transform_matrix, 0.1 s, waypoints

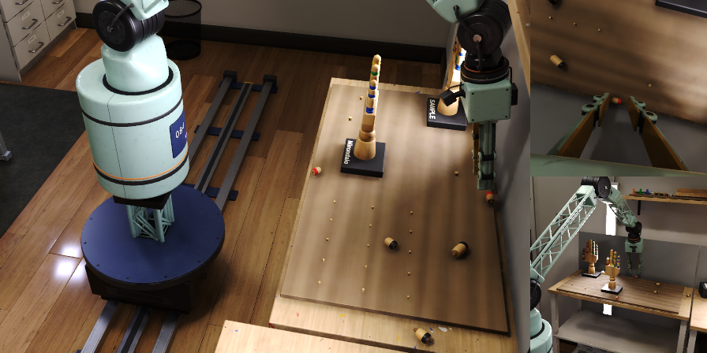R 945 -272 89, 21 -4 -98, -9 99 -6, 46. Base. Camera 690 -1370 917, -16 75 -64, 98 21 0
matrix: -0.974 -0.093 0.208 0.945 -0.103 0.994 -0.039 -0.272 -0.203 -0.059 -0.977 0.089; gripper: 0.046
base: 0.000 0.000 0.000

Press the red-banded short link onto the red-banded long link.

matrix: -0.964 -0.051 0.261 0.957 -0.049 0.999 0.012 -0.281 -0.261 -0.001 -0.965 0.085
